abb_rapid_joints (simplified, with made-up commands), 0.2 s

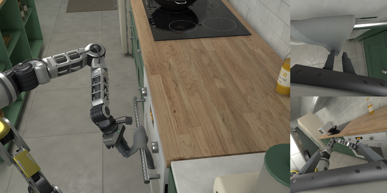R joints 88 54 -45 105 -31 61 -12, 351 -88 1153, -9 99 -12, 93 4 -35, 110. L joints 95 76 -117 121 -128 64 82, 423 364 685, 40 18 -90, 43 -90 0, 22. Torso joints 220. Camera 1020 -247 1616, -50 62 -61, 78 62 -1
T_ROB_R: MoveAbsJ [88.4,54.2,-44.9,105.1,-30.6,61.3,-11.9], v10, fine, tool0;
T_ROB_R: g_MoveTo 110.0;
T_ROB_L: MoveAbsJ [95.2,76.1,-117.2,120.9,-128.2,64.2,82.4], v10, fine, tool0;
T_ROB_L: g_MoveTo 21.8;
Set_torso [219.6];

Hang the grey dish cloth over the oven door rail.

T_ROB_L: MoveAbsJ [96.7,72.8,-114.4,125.2,-126.1,70.6,86.8], v300, fine, tool0;
T_ROB_L: g_MoveTo 46.6;
